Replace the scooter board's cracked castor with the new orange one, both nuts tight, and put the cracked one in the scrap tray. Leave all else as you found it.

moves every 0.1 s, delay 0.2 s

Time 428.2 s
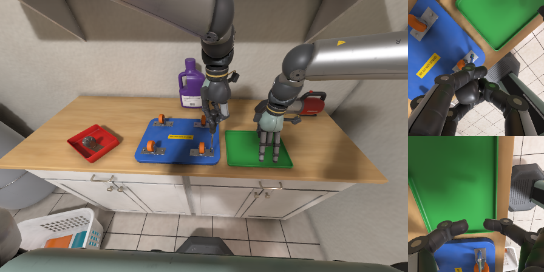C548 R554606340499600499495499400020t500480629i523602629m500518631r477599632e603509288 L506577341505600501554498416024t500510645i523507641m500468646r477510641e446481286

L498500498500505500500
L499498498500495500500
L499496499499495499500
L500496499500484499500
L501498500500469500500e494509513
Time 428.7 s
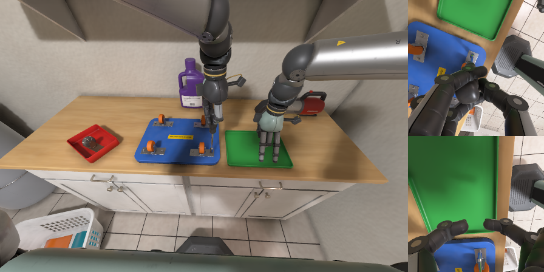C548 R554606340499600499495499400020t500480629i523602629m500518631r477599632e603509287 L505576340505600500525498403024t500510645i523507641m500469646r477510641e446480284

L502499500500457500500
L503499502500449500500
L502499503500446500500
L502499503500445500500
L501499503500445500500
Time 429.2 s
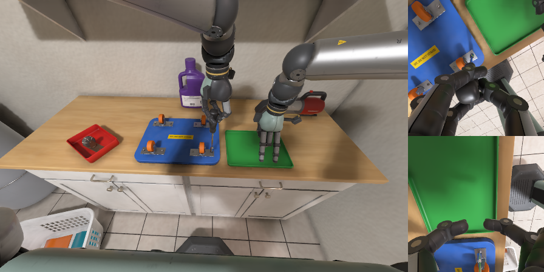C548 R554605340499600499495499400020t500480629i523602629m500518631r477599632e603509287 L506576341505600503582498443024t500510645i523507641m500469646r477510641e443483289

L499499503500446500500
L498499503500447500500
L498499503500446500500
L497500502500446501500e510508508
L496500502500445501500
